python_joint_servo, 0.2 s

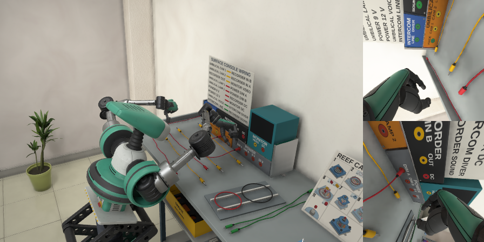R joints 139 2 -104 66 65 -111 42, 638 -81 136, -13 -73 -67, 99 -17 -1, 13, tips 15 28 124, 15 67 125, 7 44 74, -10 40 66, -21 39 59. L joints 13 105 32 128 57 -92 25, 510 418 136, 4 73 -68, -100 0 -5, 12, tips 15 -27 125, 15 -67 126, 7 -43 74, -10 -40 66, -21 -39 59. Torso joints 83. Base. Camera -266 -1228 948, 42 80 -43, 88 -47 0
right.servo_j([2.425, 0.039, -1.815, 1.154, 1.142, -1.941, 0.734])
right.gripper.move(0.013)
right.move_thumb(0.015, 0.028, 0.124)
right.move_index(0.015, 0.067, 0.125)
right.move_middle(0.007, 0.044, 0.074)
right.move_ring(-0.010, 0.040, 0.066)
right.move_little(-0.021, 0.039, 0.059)
left.servo_j([0.221, 1.834, 0.553, 2.242, 0.991, -1.610, 0.428])
left.gripper.move(0.012)
left.move_thumb(0.015, -0.027, 0.125)
left.move_index(0.015, -0.067, 0.126)
left.move_middle(0.007, -0.043, 0.074)
left.move_ring(-0.010, -0.040, 0.066)
left.move_little(-0.021, -0.039, 0.059)
torso.move(0.083)
base.move(0.000, 0.000, 0.000)

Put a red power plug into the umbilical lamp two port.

right.servo_j([2.378, 0.047, -1.845, 1.176, 1.125, -1.898, 0.782])
right.move_thumb(0.015, 0.027, 0.124)
right.move_middle(0.007, 0.044, 0.073)
right.move_ring(-0.010, 0.040, 0.065)
left.servo_j([0.202, 1.776, 0.499, 2.299, 0.907, -1.612, 0.467])
left.move_thumb(0.015, -0.028, 0.125)
left.move_index(0.015, -0.066, 0.125)
left.move_middle(0.006, -0.043, 0.074)
